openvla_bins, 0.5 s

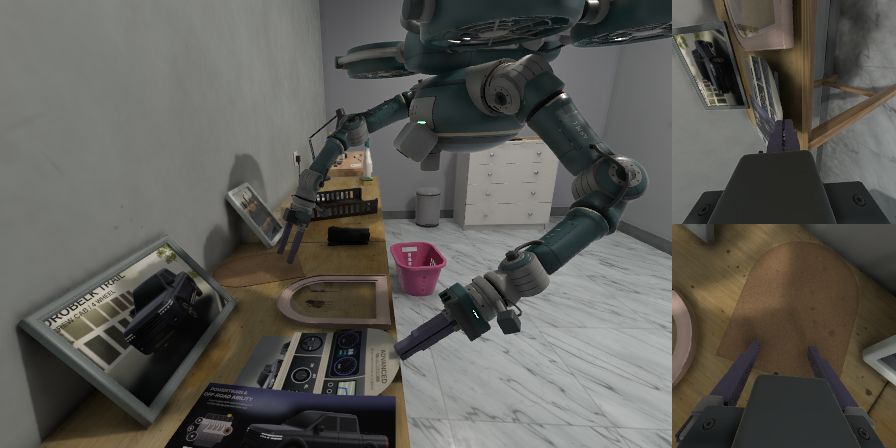R -148 90 945, -34 94 10, -48 -26 84, 70. L 112 208 532, -82 56 7, 56 80 22, 1. Camera 409, -5 -95 -32

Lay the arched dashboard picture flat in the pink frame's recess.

128 128 128 128 128 128 223 120 106 124 127 138 102 7
